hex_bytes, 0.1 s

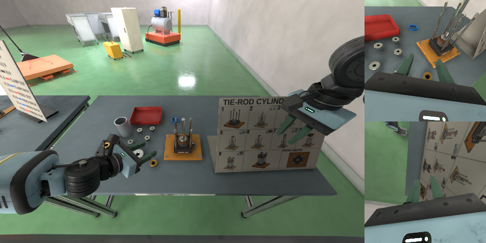R 311 283 225, -1 100 0, -43 -1 90, 26. L -137 418 263, 55 47 69, 78 0 -62, 57. Base. Head 0 45. Camera 503, 0 71 71, 100 0 0

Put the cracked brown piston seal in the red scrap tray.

800800800800800800C338938AB8987A48018327A5800800800800800
